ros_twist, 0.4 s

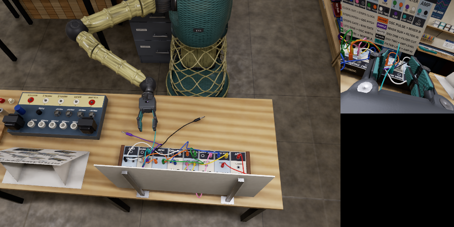R 854 -221 992, 99 10 -5, 10 -100 -1, 55. Base. Camera 1381 21 2160, -46 -10 -88, -9 99 -7

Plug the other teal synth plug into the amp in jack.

twist: {linear: {x: -0.095, y: 0.001, z: 0.013}, angular: {x: -0.10, y: 0.84, z: 0.08}}
gripper: {position: 0.055}
cmd_vel: {linear: {x: 0.000, y: 0.000}, angular: {z: 0.000}}
